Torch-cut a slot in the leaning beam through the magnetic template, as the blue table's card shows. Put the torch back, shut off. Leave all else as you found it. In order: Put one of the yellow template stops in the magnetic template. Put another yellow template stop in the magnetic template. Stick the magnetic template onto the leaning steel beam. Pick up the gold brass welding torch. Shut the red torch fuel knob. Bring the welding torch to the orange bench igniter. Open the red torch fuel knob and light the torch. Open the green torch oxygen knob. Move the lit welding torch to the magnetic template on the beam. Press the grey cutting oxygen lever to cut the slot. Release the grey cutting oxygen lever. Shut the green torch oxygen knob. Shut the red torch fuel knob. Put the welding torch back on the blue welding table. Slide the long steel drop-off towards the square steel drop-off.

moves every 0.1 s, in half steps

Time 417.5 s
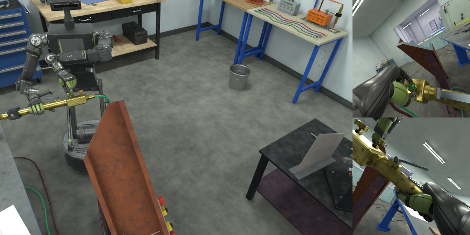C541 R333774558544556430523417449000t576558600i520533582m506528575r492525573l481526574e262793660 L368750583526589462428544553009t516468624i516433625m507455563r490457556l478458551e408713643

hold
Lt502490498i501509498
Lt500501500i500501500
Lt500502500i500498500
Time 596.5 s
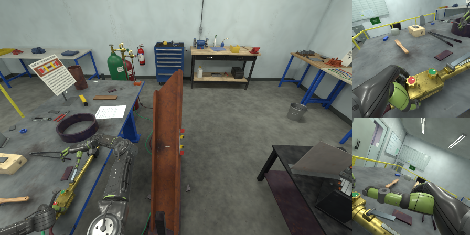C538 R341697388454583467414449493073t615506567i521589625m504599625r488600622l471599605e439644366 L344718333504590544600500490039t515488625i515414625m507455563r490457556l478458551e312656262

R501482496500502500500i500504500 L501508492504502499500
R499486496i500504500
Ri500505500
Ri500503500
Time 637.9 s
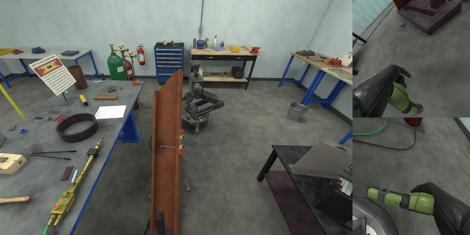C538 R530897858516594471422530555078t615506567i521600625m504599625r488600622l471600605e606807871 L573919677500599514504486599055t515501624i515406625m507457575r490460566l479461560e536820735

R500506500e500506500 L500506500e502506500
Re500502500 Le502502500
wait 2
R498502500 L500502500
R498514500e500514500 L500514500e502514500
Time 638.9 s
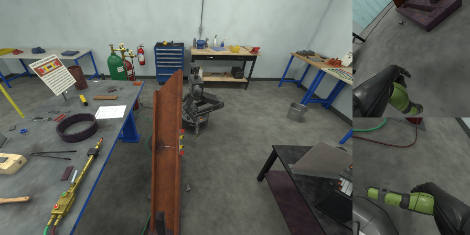C538 R530906859516594471422530555078t615506567i521600625m504599625r488600622l471600605e606816871 L573928677500599514504486599055t515501624i515406625m507457575r490460566l479461560e537829735

R500518500e502520500 L500518500e498520500
Re500506500 Le500506500
L500500500
hold
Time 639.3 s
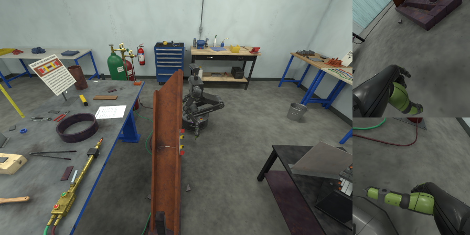C538 R530908859516594471422530555078t615506567i521600625m504599625r488600622l471600605e606818871 L573930677500599514504486599055t515501624i515406625m507457575r490460566l479461560e536831735

hold
hold
B503500500
B509500500
B517501500
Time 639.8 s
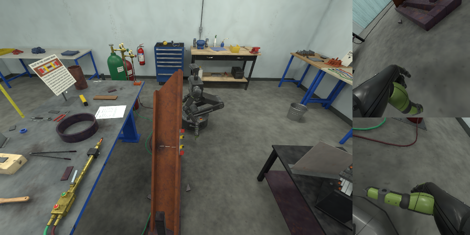C538 R529908858516594471422530555078t615506567i521600625m504599625r488600622l471600605e605818871 L572930677500599514504486599055t515501624i515406625m507457575r490460566l479461560e535831735

B525502500
B532503501
B539503501
B546504500
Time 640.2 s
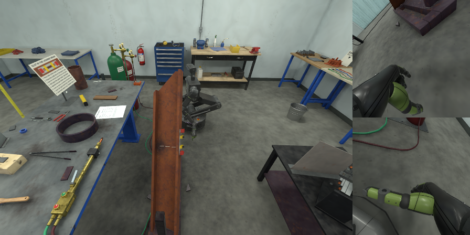C538 R515908856516594471422530555078t615506567i521600625m504599625r488600622l471600605e591818868 L559930675500599514504486599055t515501624i515406625m507457575r490460566l479461560e522831732

B553504500
B557505501
B562505501
B565505500
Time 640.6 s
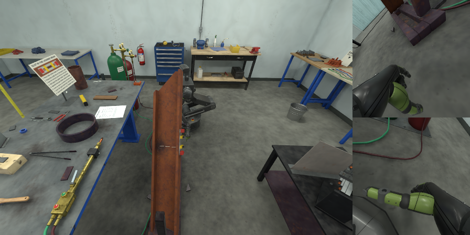C538 R491908851516594471422530555078t615506567i521600625m504599625r488600622l471600605e567818864 L535930670500599514504486599055t515501624i515406625m507457575r490460566l479461560e498831727

B567505500
B570506501
B571506501
B572506501
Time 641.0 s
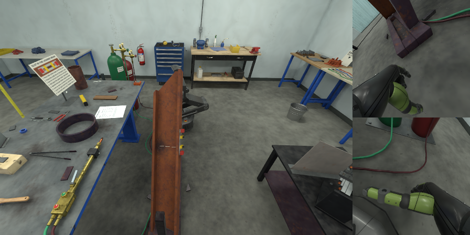C538 R461908845516594472422530554078t615506567i521600625m504599625r488600622l471600605e537818858 L505930664500599514504486599055t515501624i515406625m507457575r490460566l479461560e468831722

B570506500
B568505500
B566505501
B562505501
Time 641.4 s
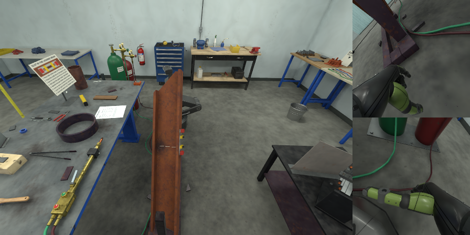C538 R431908839516594472422530554078t615506567i521600625m504599625r488600622l471600605e508818852 L476930658500599514503486599055t515501624i515406625m507457575r490460566l479461560e438831716

B557505500
B552504500
B547504501
B541503501
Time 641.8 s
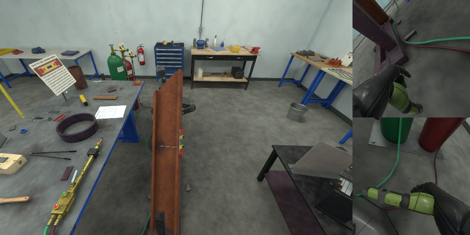C538 R409908835516594472422530554078t615506567i521600625m504599625r488600622l471600605e485818848 L453930654500599514503486599055t515501624i515406625m507457575r490460566l479461560e416831711

B534503500
B527502500
B518502500
B510501500
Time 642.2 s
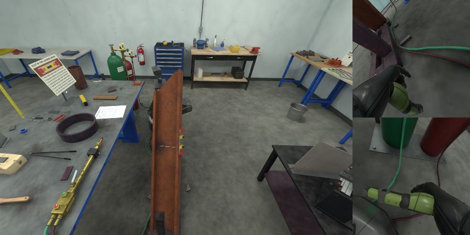C538 R397908832516594472421530554078t615506567i521600625m504599625r488600622l471600605e473818845 L442930651500599514503486599055t515501624i515406625m507457575r490460566l479461560e404831709

B504502500
B504508500
B508518501
B514529501
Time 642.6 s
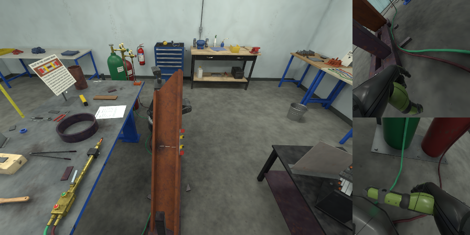C538 R395909828516594471421530554078t615506567i521600625m504599625r488600622l471600605e471818841 L440930647500599513503487599055t515501624i515406625m507457575r490460566l479461560e402831705

R498498498 L498502498 B518539501
B522548501
B524553502
B526557502
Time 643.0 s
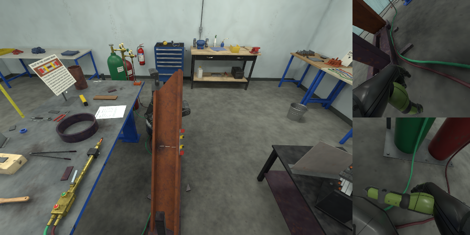C538 R387908807517594472421530554078t615506567i521600625m504599625r488600622l471600605e464818821 L433930627500599514503486599055t515501624i515406625m507457575r490460566l479461560e395831684

B527559502
B527558502
B526556502
B524552502
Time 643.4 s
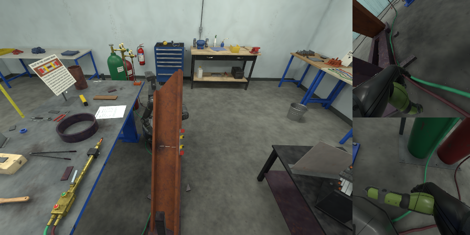C538 R380908784517594472421530553078t615506567i521600625m504599625r488600622l471600605e455818795 L426930603500599514502486599055t515501624i515406625m507457575r490460566l479461560e387831657

B521546501
B517537501
B513527501
B508517501
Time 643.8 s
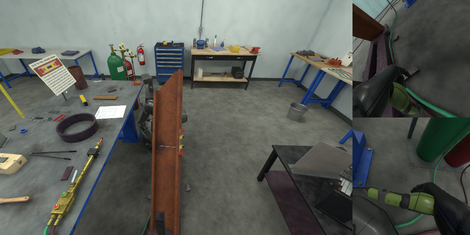C538 R373908763517595472421530553078t615506567i521600625m504599625r488600622l471600605e449818777 L420930583500599514502486599055t515501624i515406625m507457575r490460566l479461560e382831639

hold
hold
hold
hold
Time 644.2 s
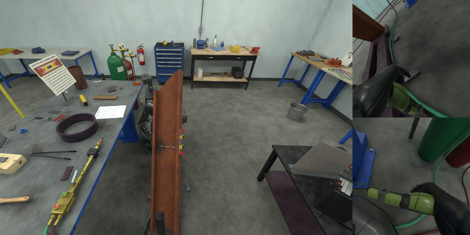C538 R372908761517594472421530553078t615506567i521600625m504599625r488600622l471600605e448818775 L420930581500599514502486599055t515501624i515406625m507457575r490460566l479461560e382831638

hold
hold
B500502500
B503510500
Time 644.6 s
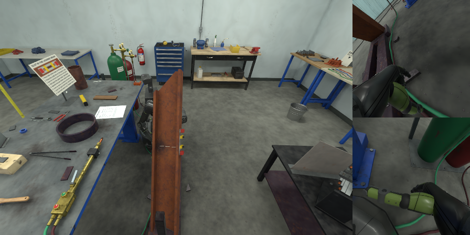C538 R372908761517594472421530553078t615506567i521600625m504599625r488600622l471600605e448818775 L420930581500599514502486599055t515501624i515406625m507457575r490460566l479461560e382831638

B507525500
B511539501
B513546501
B513546501
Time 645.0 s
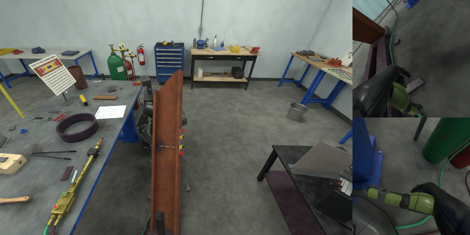C538 R370908746517594472421530553078t615506567i521600625m504599625r488600622l471600605e446818760 L418930566500599514501486599055t515501624i515406625m507457575r490460566l479461560e380831622

B511536500
B506520500
hold
hold
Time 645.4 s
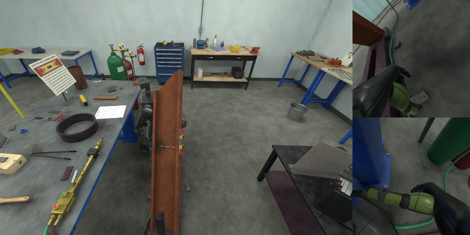C538 R368908735517595472421530553078t615506567i521600625m504599625r488600622l471600605e444818750 L416930555500599514501486599055t515501624i515406625m507457575r490460566l479461560e378831612

hold
hold
hold
hold
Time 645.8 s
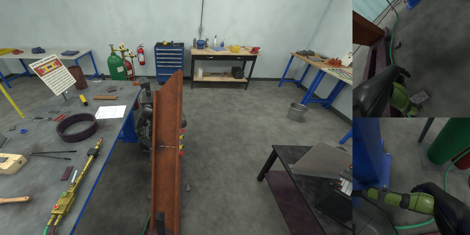C538 R369908736517594472420530553078t615506567i521600625m504599625r488600622l471600605e444818750 L417930556500599514501486599055t515501624i515406625m507457575r490460566l479461560e378831612

L523514507t500493500i500507500e514506486
L545530515t500496501i500504501m500500499e530514473
L553538516t500484501i500515501m500500497r500499498l500500498e545518479
L549540515t500496500i500505500m499500500r500499500l500501500
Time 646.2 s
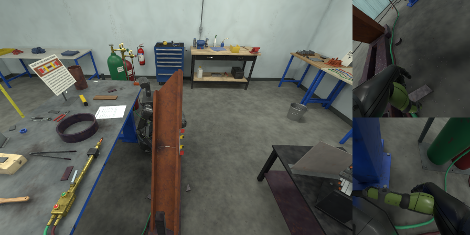C538 R368908736517594472420530553078t615506567i521600625m504599625r488600622l471600605e444818750 L424936558500599514502486599045t515495625i515412626m507456574r490460566l479461559e384834609

L536542511t500499499i500501499r500500501
L519542507t500501499i500500499m500500501l500500501
L509536503t500497500i500505500e545512505
L502528500t500482499i501520498m500500497r500500498l500499498e540510510
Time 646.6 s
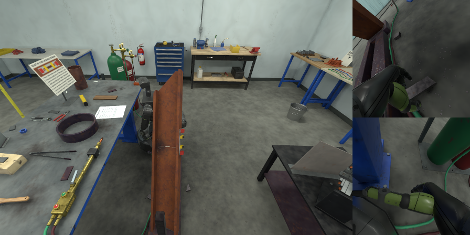C538 R368908736517594472420530553078t615506567i521600625m504599625r488600622l471600605e444818750 L429944560500599514502486599040t515492624i515416625m506457574r490460566l479461560e395837609

L500516502t500493500i500506500m500500499r500500499l501500500e524506509
Lt500502500i500495500m500500501
L500500500i499489501r500500501l500500501
hold
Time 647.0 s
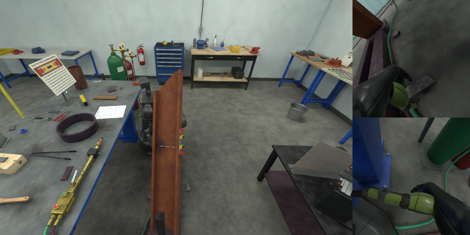C538 R368908735517594472420530553078t615506567i521600625m504599625r488600622l471600605e444818750 L430947560500599514502486599034t515487625i515419625m506457574r490460566l479461559e398838610

hold
hold
L500504498
L498508498
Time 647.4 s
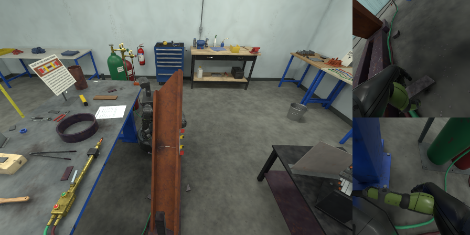C538 R368908736517594472420530553078t615506567i521600625m504599625r488600622l471600605e444818750 L430948560500599514501486599036t515489625i515418626m506456574r490460566l478461560e399838609

L498510498
L500510500
L502508500e514502502
Le509502505
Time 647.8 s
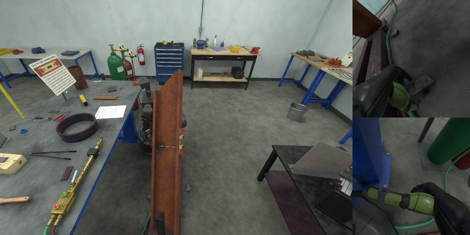C538 R368908736517594472420530553078t615506567i521600625m504599625r488600622l471600605e444818750 L429950560500599514502486599036t515489625i515418626m506456574r490460566l478461560e401839609

hold
L500500500500498498500
hold
hold
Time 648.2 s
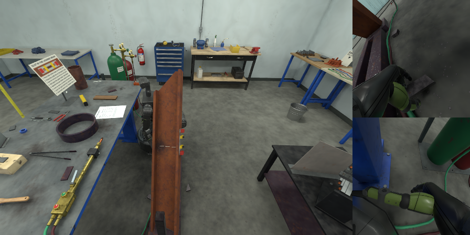C538 R368908736517594472420530553078t615506567i521600625m504599625r488600622l471600605e444818750 L429950560501599514501486599036t515489625i515418626m506456574r490460566l478461560e401839609

Lt500493500i500505500
L500498500
Li500505500
Lt500496500i500506500
Lt500496500i500506500
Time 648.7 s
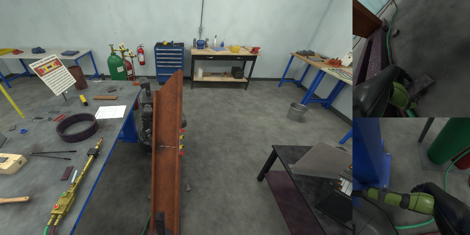C538 R368908736517594472420530553078t615506567i521600625m504599625r488600622l471600605e444818750 L429950560501599514501486599028t515482625i515423626m506456574r490460566l478461560e401839609

Li500506500
Lt500496500i500506500
Lt500496500i500506500
Lt500495500i500506500
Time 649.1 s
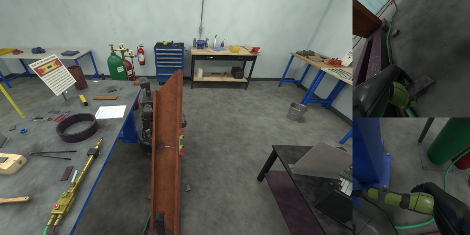C538 R368908736517594472420530553078t615506567i521600625m504599625r488600622l471600605e444818750 L429950560501599514501486599019t515478625i515430626m506457574r490460566l478461560e401839609

Lt500495500i500501500
Lt500496499i501506499
Lt501483495i503519494m500500498r500500498l501500498
Lt502471490i505531488m500500497r500500497
Lt503466487i506536484m500500497l501500497
Lm500500497r500500497
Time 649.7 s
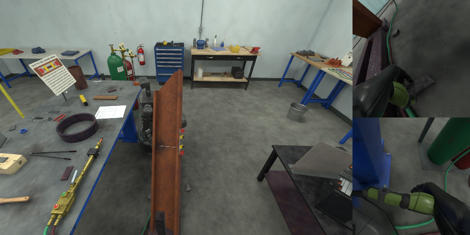C538 R368908736517594472420530553078t615506567i521600625m504599625r488600622l471600605e444818750 L429950560501599514501486599015t516474624i517433626m506456572r490460564l479461557e401839609

Lm500500497r500500497l501500498
Lm500500497l501500498
Lm500500497r500500497l500500498
Lm500500497l500500498
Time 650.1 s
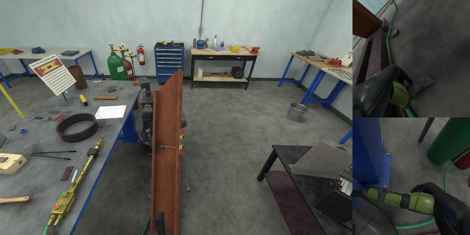C538 R368908736517594472420530553078t615506567i521600625m504599625r488600622l471600605e444818750 L429950560501599513501486599015t515474624i515433625m506456568r490460560l479461555e401839609

Lm500500497r500499497l500500498
Lm500500497l500499498
Lm500500497r500499498l500499498
Lm500499498
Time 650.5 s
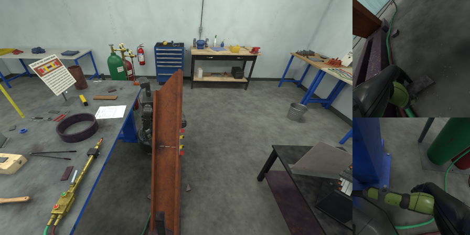C538 R368908736517594472421530553078t615506567i521600625m504599625r488600622l471600605e444818750 L429950560501599514501486599015t515474624i515433625m507456564r490459558l479460552e401839609

L502488502t504466487m500499498r499499499l500499499
L505474503502500500500e473494498
L502476502e473494494
L502482498t504466486r500499499l500499499e485500496
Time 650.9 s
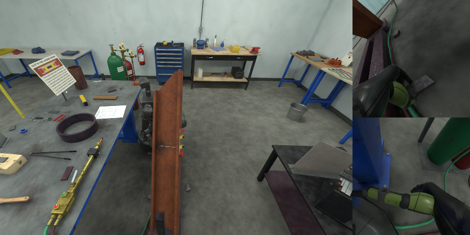C538 R368908736517594472420530553078t615506567i521600625m504599625r488600622l471600605e444818750 L430947560501599514501486599015t515474624i515433625m507455563r490458557l478459551e398838609

Le494502499
hold
hold
L499494494500494500500
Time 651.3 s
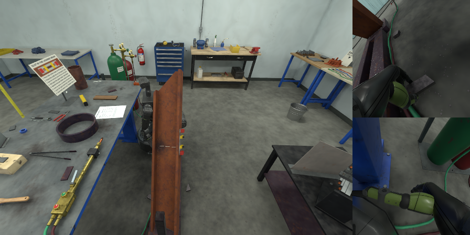C538 R368908735517594472420530553078t615506567i521600625m504599625r488600622l471600605e444818750 L430946560500599515500485599015t515474624i515433625m507455563r490458556l478458551e397838609

L498494486500486502500
L499496480500480502500e501500494
L499496478500478500500e499502496
L499496480500476500500e497500492
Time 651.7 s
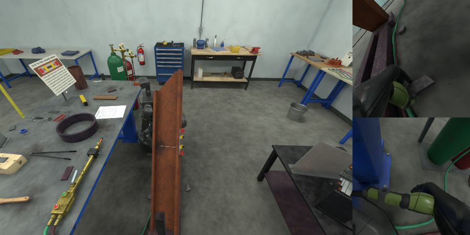C538 R368908735517594472420530553078t615506567i521600625m504599625r488600622l471600605e444818750 L430946556498599515486485598015t515474624i515433625m507455563r490458556l478458551e397838607

L499496478498476500500e494498487
L499496478500476498500e492500485
L497496478500476500500e491498481
L499496478500476500500e490498477
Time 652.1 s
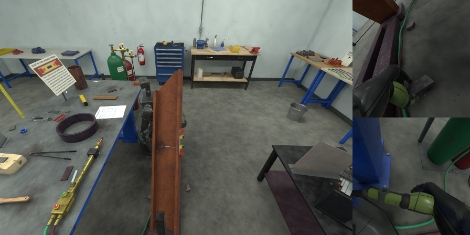C538 R368908735517594472420530553078t615506567i521600625m504599625r488600622l471600605e444818750 L429947552495599514470486594015t515474624i515433625m507455563r490458556l478458551e395837604

L501496480500474500500e492496475
L499496478500474500500e490494471
L499494478500476500500e489492467
L499494478500476500500e489494467
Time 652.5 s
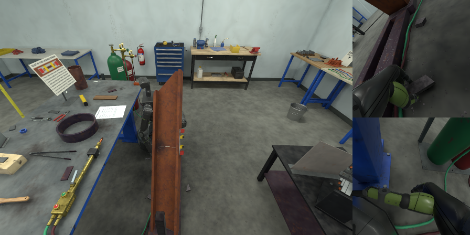C538 R369908735517594472421530553078t615506567i521600625m504599625r488600622l471600605e444818750 L429947547492599512451486586015t515474624i515433625m507455563r490458556l478458551e394836598

L499496480500476500500e493494471
L499496478500476498500e498496474
L499494478500476500500e501496478
L499494480500478500500e501500482
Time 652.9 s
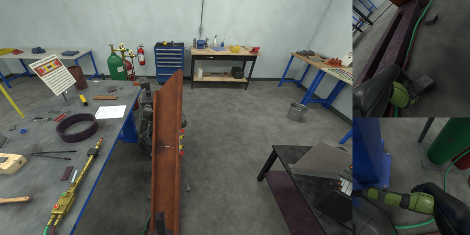C538 R368908735517595472420530553078t615506567i521600625m504599625r488600622l471600605e444818750 L429947542491599511438486577015t515474624i515433625m507455563r490458556l478458551e394834592

L502494484500480500500e502500484
L500496486500484500500e504500487
L500494488500486498500e504500489
L501496492e505500493
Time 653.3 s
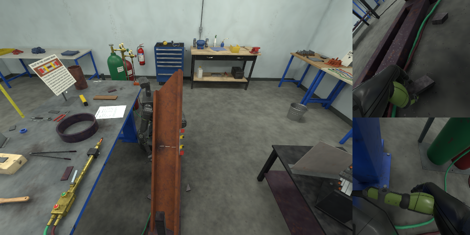C538 R369908736517595472421530553078t615506567i521600625m504599625r488600622l471600605e444818750 L429946539490599509428486568015t515474624i515433625m507455563r490458556l478458551e394834589

L499496496e502504498
Le500504500
hold
hold
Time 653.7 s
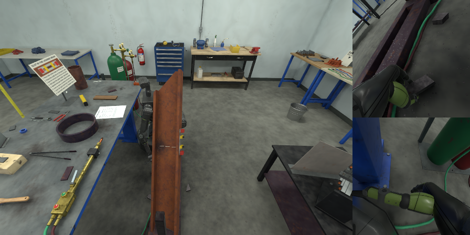C538 R368908735517595472420530553078t615506567i521600625m504599625r488600622l471600605e444818750 L429946539490599509428486568015t515474624i515433625m507455563r490458556l478458551e394834589

L500500500
L500506500500498500500
L500508498
L497508494
